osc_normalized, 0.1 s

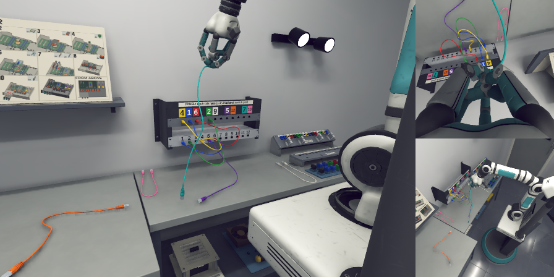R 517 130 1344, 38 12 -92, 81 43 39, 7, tips 0 -1 141, -14 4 115, 6 13 140, -9 16 142, 20 7 90. Base. Camera -144 447 1308, 87 -40 -27, -41 -91 2

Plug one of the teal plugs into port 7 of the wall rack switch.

[0.018, -0.106, -0.005, -0.038, -0.013, 0.028, 1.00, 0.000, 0.000, 0.000, 0.000, 0.000, 0.000, 0.000, 0.000, 0.000, 0.000, 0.000, 0.000, 0.000, 0.000, 0.000, 0.000, 0.000, 0.000]
